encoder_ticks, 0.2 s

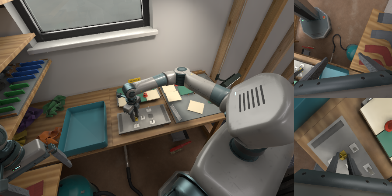R joints 83 14 -86 90 -97 92 58, 610 9 49, 0 0 -100, 29 -96 0, 32. L joints -4 120 16 112 121 -88 27, 435 479 315, 0 0 -100, 0 100 0, 128. Torso joints 606. Base. Camera 88 289 817, 56 -43 -70, -65 -75 -6
2991,2206,1069,3069,945,3094,2713,32,1998,3412,2233,3325,3430,1046,2356,128,606,0,0,2048

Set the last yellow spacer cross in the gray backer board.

3010,2207,1080,3075,963,3111,2717,32,1998,3412,2232,3325,3430,1046,2356,128,606,0,0,2048
